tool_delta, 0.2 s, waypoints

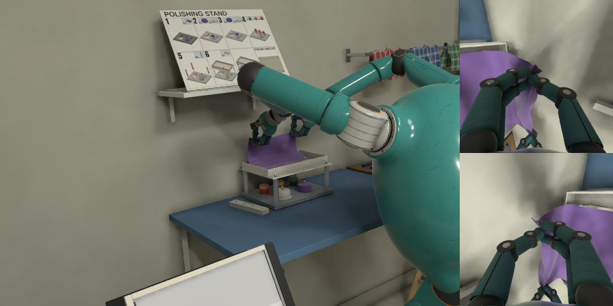R 234 308 1799, -45 54 71, 29 84 -46, 0, tips 0 5 143, 12 15 146, -12 12 145. L 73 312 1700, -44 55 71, -27 -84 48, 0, tips 0 -4 143, 12 -17 146, -12 -16 146. Base. Camera 558, -2 21 98, 100 7 0

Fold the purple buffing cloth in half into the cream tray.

R499510492493500500500t500504498i500495498m500498499 L501491493507500500500t500496498i500504499m500505499 B500500500
